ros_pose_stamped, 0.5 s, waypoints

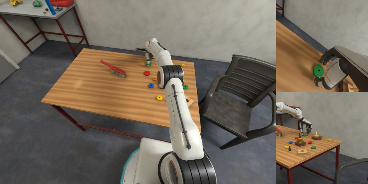R 906 249 33, 1 0 -100, 100 2 1, 66, tips 21 23 177, 34 110 178, 9 110 178, -14 57 93, -30 56 84. Base. Head 12 54. Camera 14 172 772, 57 12 -81, 20 -98 0
pose: {position: {x: 0.9061, y: 0.2488, z: 0.0333}, orientation: {x: 0.700, y: 0.714, z: 0.003, w: 0.001}}
gripper: {position: 0.0661}
thumb: {thumb_x: 0.0210, thumb_y: 0.0227, thumb_z: 0.1768}
index: {index_x: 0.0336, index_y: 0.1104, index_z: 0.1783}
middle: {middle_x: 0.0091, middle_y: 0.1098, middle_z: 0.1779}
ring: {ring_x: -0.0137, ring_y: 0.0570, ring_z: 0.0934}
little: {little_x: -0.0301, little_y: 0.0556, little_z: 0.0843}
base: {forward: 0.0000, left: 0.0000, turn_left: 0.000}
head: {pan: 0.203, tilt: 0.948}

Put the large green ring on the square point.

pose: {position: {x: 0.9057, y: 0.2487, z: 0.0199}, orientation: {x: 0.700, y: 0.714, z: 0.004, w: 0.002}}
gripper: {position: 0.0511}
thumb: {thumb_x: 0.0211, thumb_y: 0.0309, thumb_z: 0.1769}
index: {index_x: 0.0336, index_y: 0.1014, index_z: 0.1784}
middle: {middle_x: 0.0091, middle_y: 0.1020, middle_z: 0.1779}
ring: {ring_x: -0.0137, ring_y: 0.0571, ring_z: 0.0930}
little: {little_x: -0.0298, little_y: 0.0556, little_z: 0.0843}
base: {forward: 0.0000, left: -0.0001, turn_left: 0.000}
